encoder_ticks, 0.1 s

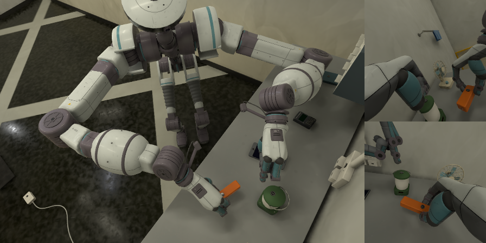R joints 130 31 -93 99 -105 47 -125, 804 104 80, -8 33 -94, 90 43 7, 24, tips 22 36 153, 29 80 154, 6 80 154. L joints 92 63 -40 122 46 -58 46, 791 250 191, 49 -20 -85, -84 14 -52, 0, tips 30 -54 100, 26 -59 154, 8 -54 93. Torso joints 290. Camera 990 74 875, -56 -7 -83, 11 98 -16
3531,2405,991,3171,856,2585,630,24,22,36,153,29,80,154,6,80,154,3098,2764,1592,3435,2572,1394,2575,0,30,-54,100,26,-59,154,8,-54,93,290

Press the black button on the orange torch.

3508,2407,984,3126,908,2564,482,9,26,71,140,29,57,146,6,69,150,3086,2755,1588,3414,2518,1381,2592,0,30,-54,100,26,-60,153,8,-54,93,289
